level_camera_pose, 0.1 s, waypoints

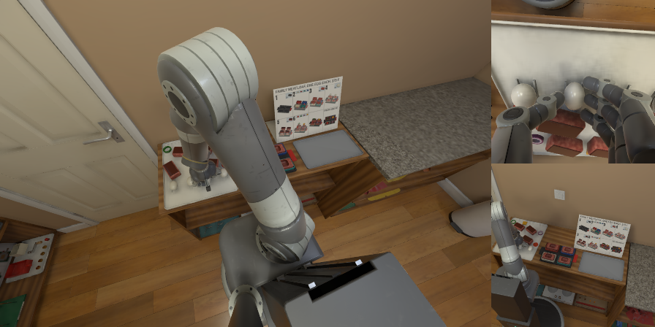R -193 748 407, -8 97 24, -96 0 -30, 30, tips 0 -25 175, 30 23 177, 0 28 178, -30 24 177. Base. Camera 789, 0 84 55, 100 0 0
R452687352492597524404500470030t500500500i500500500m500500500r500500500 B500500500

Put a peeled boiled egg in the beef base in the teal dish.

R452683352493598520405500470013t500505498i500497500m500492499r500497500
